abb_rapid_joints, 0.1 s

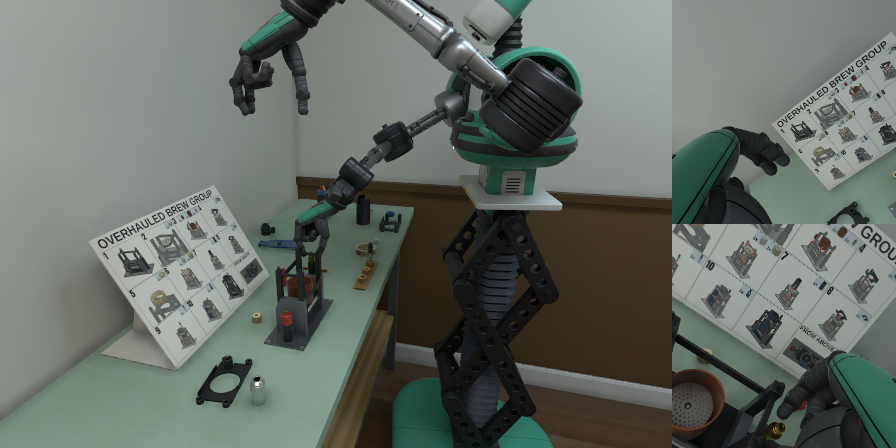R joints 61 -10 -86 70 23 -86 93, 452 187 145, 1 7 -100, 98 -18 0, 10, tips 16 30 124, 15 66 125, 6 44 70, -10 41 61, -22 40 55. L joints 83 78 -47 95 88 -89 6, 458 416 504, 0 0 -100, -98 18 0, 80, tips 15 1 124, 24 -94 126, 7 -95 126, -10 -40 66, -22 -39 59. Torso joints 412. Base. Camera 278 1077 551, 12 -93 -35, -99 -12 -2
T_ROB_R: MoveAbsJ [61.4,-10.3,-86.0,70.0,22.9,-85.6,93.3], vmax, fine, tool0;
T_ROB_R: g_MoveTo 10.1;
T_ROB_R: Set_thumb [16.3,29.9,124.4];
T_ROB_R: Set_index [14.9,66.2,125.0];
T_ROB_R: Set_middle [6.4,43.7,69.8];
T_ROB_R: Set_ring [-10.2,40.9,60.8];
T_ROB_R: Set_little [-21.6,39.7,55.1];
T_ROB_L: MoveAbsJ [82.8,77.8,-46.6,95.4,87.7,-89.2,6.2], vmax, fine, tool0;
T_ROB_L: g_MoveTo 80.5;
T_ROB_L: Set_thumb [14.9,1.0,124.4];
T_ROB_L: Set_index [24.2,-94.5,125.6];
T_ROB_L: Set_middle [6.6,-94.6,125.8];
T_ROB_L: Set_ring [-9.8,-40.5,65.7];
T_ROB_L: Set_little [-21.6,-39.4,59.1];
Set_torso [411.6];
Set_base [0.0,0.0,0.0];

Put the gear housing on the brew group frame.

T_ROB_R: MoveAbsJ [63.6,-9.8,-86.1,71.8,25.2,-87.0,93.7], vmax, fine, tool0;
T_ROB_R: g_MoveTo 9.5;
T_ROB_R: Set_thumb [15.4,29.7,124.5];
T_ROB_R: Set_index [14.6,64.6,125.1];
T_ROB_R: Set_middle [6.4,43.3,73.1];
T_ROB_R: Set_ring [-10.3,38.9,63.7];
T_ROB_R: Set_little [-21.2,38.8,59.1];
T_ROB_L: MoveAbsJ [82.8,77.8,-46.7,95.4,87.7,-89.2,6.2], vmax, fine, tool0;
T_ROB_L: g_MoveTo 80.6;
T_ROB_L: Set_thumb [15.0,1.2,124.3];
T_ROB_L: Set_index [24.1,-94.6,125.6];
T_ROB_L: Set_middle [6.6,-94.8,125.8];
T_ROB_L: Set_ring [-9.9,-40.8,65.6];
T_ROB_L: Set_little [-21.5,-39.4,59.1];
Set_base [0.1,0.1,0.0];
